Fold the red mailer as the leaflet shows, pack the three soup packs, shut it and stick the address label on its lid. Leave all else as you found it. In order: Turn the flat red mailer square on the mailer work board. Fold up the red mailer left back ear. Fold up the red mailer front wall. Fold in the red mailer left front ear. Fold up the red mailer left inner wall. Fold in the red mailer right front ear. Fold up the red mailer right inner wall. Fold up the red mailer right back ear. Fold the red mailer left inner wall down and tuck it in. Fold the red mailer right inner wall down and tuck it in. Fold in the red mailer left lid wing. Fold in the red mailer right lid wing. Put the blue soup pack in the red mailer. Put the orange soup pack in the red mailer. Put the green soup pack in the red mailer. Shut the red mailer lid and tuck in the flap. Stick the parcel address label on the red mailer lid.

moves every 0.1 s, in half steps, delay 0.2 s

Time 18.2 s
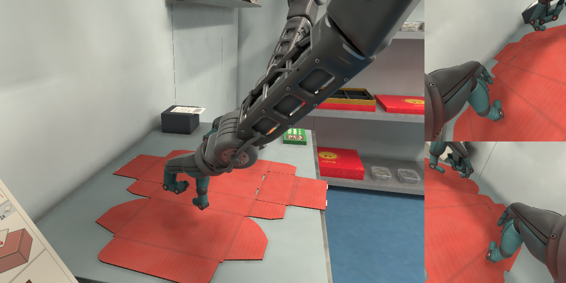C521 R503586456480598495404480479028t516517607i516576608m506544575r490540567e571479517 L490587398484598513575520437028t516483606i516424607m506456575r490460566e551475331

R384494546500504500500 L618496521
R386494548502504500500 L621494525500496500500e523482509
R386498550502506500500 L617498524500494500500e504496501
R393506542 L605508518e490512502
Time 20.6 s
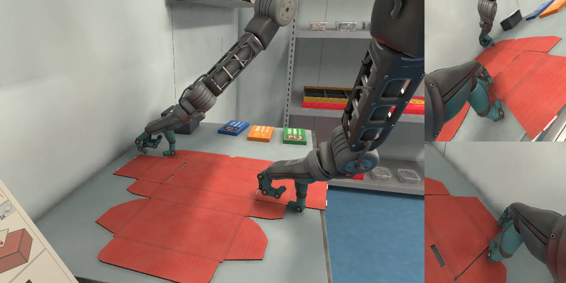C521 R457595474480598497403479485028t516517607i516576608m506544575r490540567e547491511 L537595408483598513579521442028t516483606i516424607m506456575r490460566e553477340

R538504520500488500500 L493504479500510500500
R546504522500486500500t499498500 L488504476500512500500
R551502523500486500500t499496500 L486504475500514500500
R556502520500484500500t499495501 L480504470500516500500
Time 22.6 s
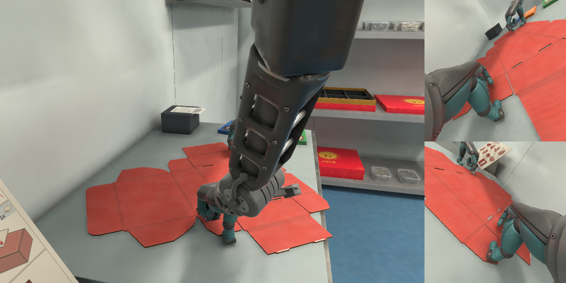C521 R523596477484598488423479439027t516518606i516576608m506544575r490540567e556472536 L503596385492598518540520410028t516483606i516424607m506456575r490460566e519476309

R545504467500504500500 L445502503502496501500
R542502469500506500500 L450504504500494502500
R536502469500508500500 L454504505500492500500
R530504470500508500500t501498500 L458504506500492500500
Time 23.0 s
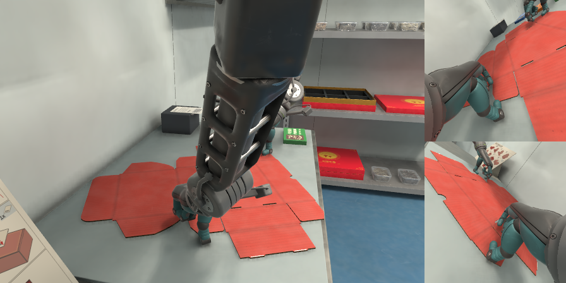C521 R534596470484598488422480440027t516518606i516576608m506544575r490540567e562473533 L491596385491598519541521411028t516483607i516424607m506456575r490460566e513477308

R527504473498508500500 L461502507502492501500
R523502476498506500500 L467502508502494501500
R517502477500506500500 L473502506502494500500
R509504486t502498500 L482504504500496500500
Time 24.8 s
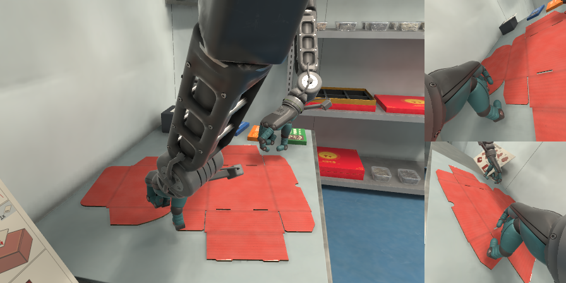C521 R541588462484598489421481442021t517522606i517573607m506544574r490540566e569470532 L481588386492598518543519412028t516483607i516424607m506456575r490460566e511474305

R483494488503486497500 L518494500498516499500
R479496489503488497500 L510494500498514499500
R478496487503488497500 L510494498498514499500
R481496488503486497500 L512494499498514499500
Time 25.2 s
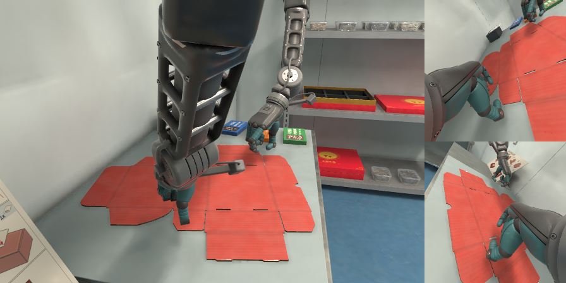C521 R533586458489599491431486429025t517519606i516574608m506544574r490540566e567470533 L486586386495599516527517405028t516482607i516424607m506456575r490460566e504471301

R481496490503486497500 L511492502498514499500
R479498491503486497500e504504493 L513492501498514499500
R475494483502486500500e479510505 L514494499498514499500
R471492480502484500500 L510494500498512500500
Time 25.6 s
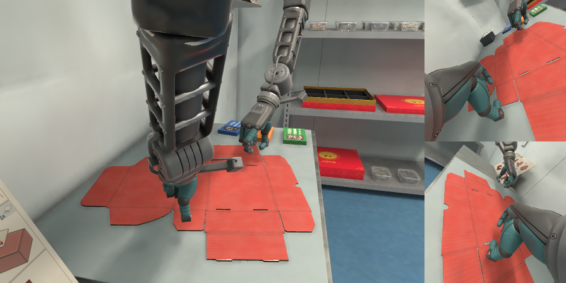C521 R529586456492599493438489422025t517519606i516574608m506544574r490540566e569471531 L488584385497599514517515403028t516482607i516424607m506456575r490460566e498469300

R474494486503484497500 L506494499498510500500
R477496491505484497500 L508496498500510498500
R481496488505482495500 L508496500500510498500
R476496487505482495500 L508496500498510500500
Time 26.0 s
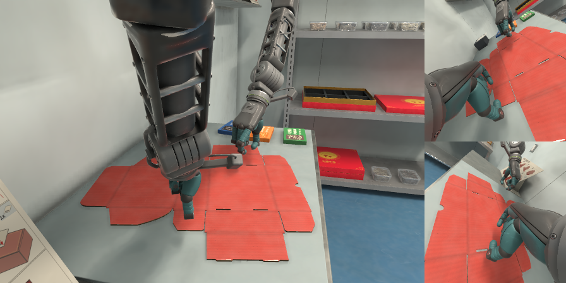C521 R523584452493600494447491416025t517519606i516574608m506544574r490540566e558473535 L490583385498599513508513401028t516482607i516424607m506456575r490460566e494468299

R472496486505482497500e423504506 L510494500498510499500
R471494482505480495500e416504501 L508496498498508499500
R459490475507474494500e382502495
R462492480507476494500e387498492
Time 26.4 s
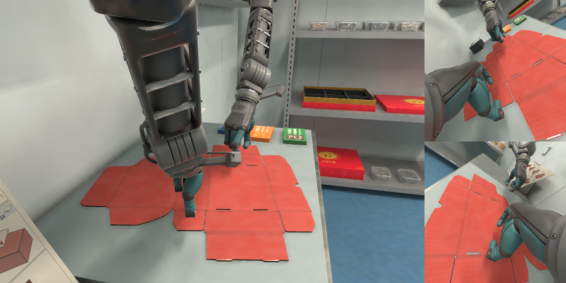C521 R518583449496600497459496409025t517519606i516574608m506544574r490540566e540475538 L492582385500599512501512401028t516482607i516424607m506456575r490460566e489466299

R481496490503486497500
R500500498
R502500500500500498500 L502500501
hold
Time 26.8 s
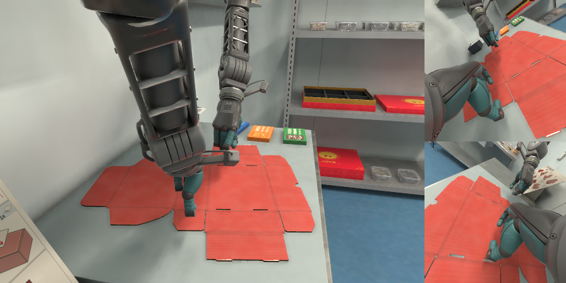C521 R511582445499600500473500404025t517519606i516574608m506544574r490540566e521475537 L492582384500599511499511401028t516482607i516424607m506456575r490460566e488466299

hold
R502500500
R502500500500502500500 L498500500500502500500 B500499503
R501500498 L496500499500504500500 B500498506
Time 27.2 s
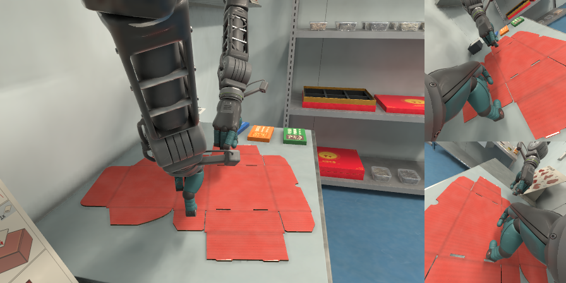C521 R512582445500600500473500404025t517519606i516574608m506544574r490540566e521475537 L493582384500599511499511401028t516482607i516424607m506456575r490460566e488466299

R501500498500504500500 L494500499500504500500 B500498510
R501500496500506500500 L492500500500504500500 B500497513
R505500495500506500500 L490500500500506500500 B500496515
R503500495500506500500 L488500500500508500500 B500495517
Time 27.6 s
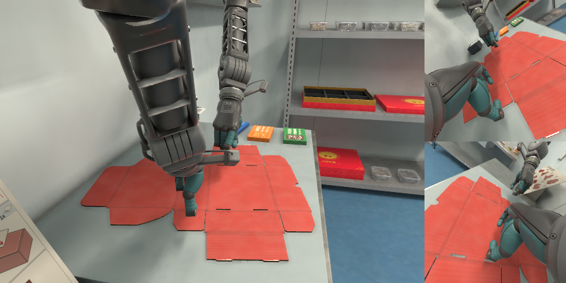C521 R512582445500600500473500404025t517519606i516574608m506544574r490540566e520475538 L492582385500599511499511401028t516482607i516424607m506456575r490460566e488466300

R503500495500508500500 L486500501500508500500 B500494519
R503500493500510500500 L486500499500508500500 B500494521
R505500495500508500500 L486500502500508500500 B499494522
R503500493500508500500 L486500500500510500500 B499494523
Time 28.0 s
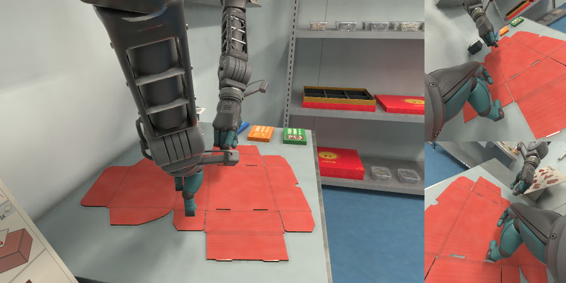C521 R511582445500600500473500404025t517519606i516574608m506544574r490540566e518476539 L492582384500599511499511401028t516482607i516424607m506456575r490460566e488465301

R505500493500508500500 L486500500500510500500 B500494523
R501500494500510502500 L482500500500508500500 B500494522
R503500494500510500500 L486500499500508498500 B499495520
R506500496500508500500 L488500501500508498500 B499495519
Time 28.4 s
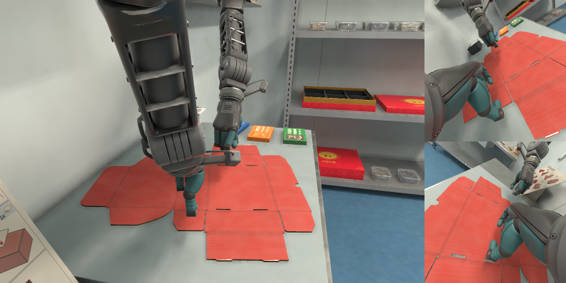C521 R512582445500600500473500404025t517519606i516574608m506544574r490540566e515477540 L492582385500599511499511401028t516482607i516424607m506456575r490460566e488464303

R500500494500506500500 L486498501500508500500 B499495518
R502500496500506500500 L490500501500506500500 B499496515
L494500500500504500500 B499497512
R502500498500504500500 L492500500500504500500 B500497510
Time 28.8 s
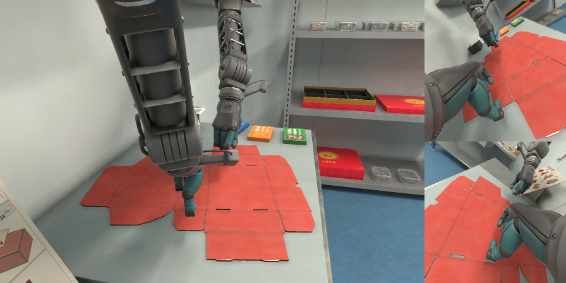C521 R511582445500600500473500404025t517519606i516574608m506544574r490540566e513478541 L492582384500599511499511401028t516482607i516424607m506456575r490460566e488462305

L494500500 B500498507
hold
R502500498 L502500498
hold
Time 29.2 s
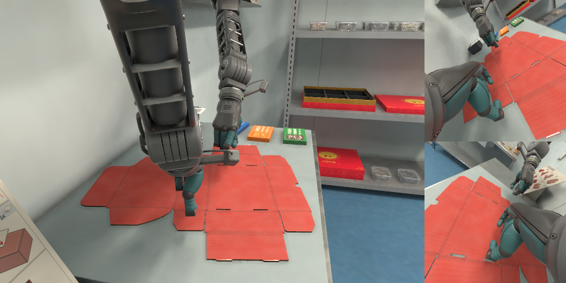C521 R511582446500600500473500404025t517519606i516574608m506544574r490540566e511479541 L492582385500599511499511401028t516482607i516424607m506456575r490460566e489461306

hold
hold
R500518500 L500524502
R498538502 L500548502
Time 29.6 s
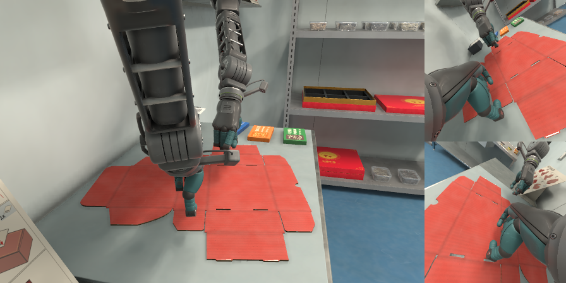C521 R512582445500600500473500404025t517519606i516574608m506544574r490540566e511479541 L493582384501599511499511401028t516482607i516424607m506456575r490460566e489461306

R500546502 L502556504
R500546502 L502550502
R500544500 L500530502500500502500
R500540500
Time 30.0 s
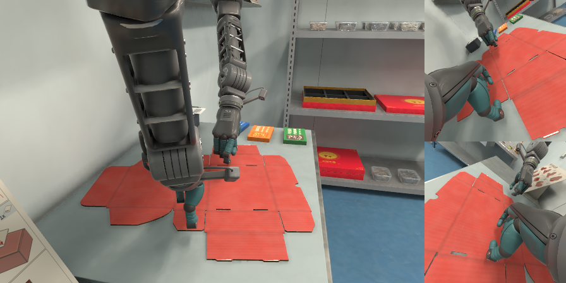C521 R511588446500600500473501404025t517519606i516574608m506544574r490540566e513481538 L493590385501599511499511401028t516482607i516424607m506456575r490460566e488467311

R500524500
hold
hold
hold
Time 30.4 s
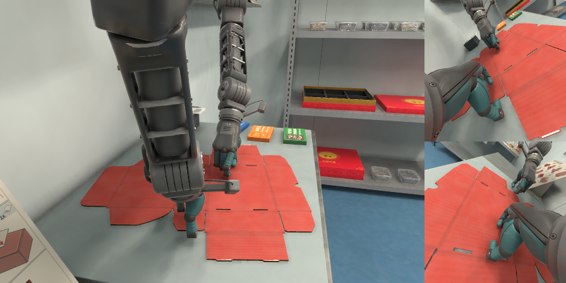C521 R512596446500600500473500404025t517519606i516574608m506544574r490540566e516485534 L493594385500599511499511401028t516482607i516424607m506456575r490460566e489470313

R500502498
R500506500
R500510500
R500514500
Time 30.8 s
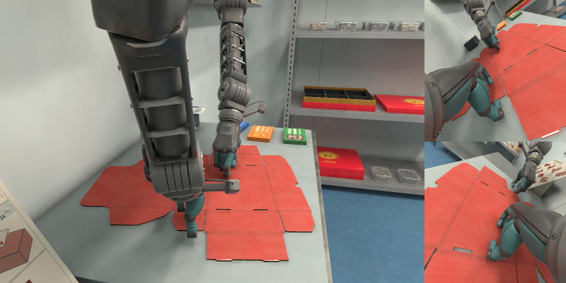C521 R511597446500600500473500404025t517519606i516574608m506544574r490540566e516485534 L493594385500599511499511401028t516482607i516424607m506456575r490460566e489470313

R500518502
R502522502i500502501
R502526502i500502502
hold
